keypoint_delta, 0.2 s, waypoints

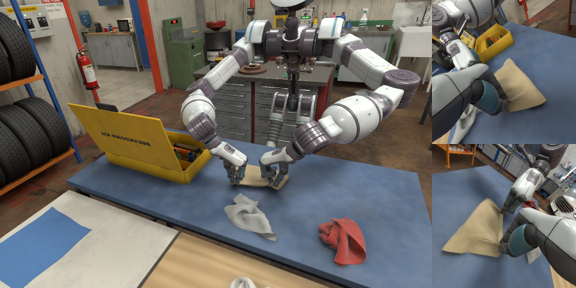R 32 626 779, 0 100 1, 90 0 -44, 0, tips 21 47 155, 25 66 155, 9 56 79. L 172 626 756, 0 100 0, 90 0 -44, 0, tips 21 -46 153, 25 -66 155, 9 -56 79. Base. Camera 668, -4 51 86, 100 7 0

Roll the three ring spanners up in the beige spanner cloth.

R497511497496500503504500499t502520494i503484494m500500500 L498510498500500499500500499t502484495i503516494m500500500 B500500500
